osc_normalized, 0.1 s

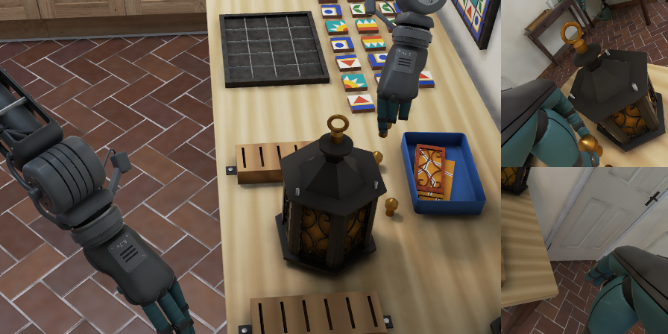R 265 -260 1005, 1 0 -100, 98 17 1, 96, tips 15 -12 123, 21 106 124, 4 106 125, -13 107 122. L 203 272 1000, 1 0 -100, -52 85 -1, 10, tips 15 -29 124, 15 -63 125, 6 -45 63, -10 -42 56. Base. Camera 733 -498 1752, -55 47 -69, 65 76 0

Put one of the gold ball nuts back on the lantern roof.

[0.000, 0.000, 0.000, 0.000, 0.000, 0.000, -1.00, 0.000, 0.000, 0.000, 0.000, 0.000, 0.000, 0.000, 0.000, 0.000, 0.000, 0.000, 0.000, 0.053, -0.075, 0.040, 0.000, -0.001, 0.116, 1.00, 0.000, 0.000, 0.000, 0.000, 0.000, 0.000, 0.000, 0.000, 0.000, 0.000, 0.000, 0.000, 0.000, 0.000, 0.000]
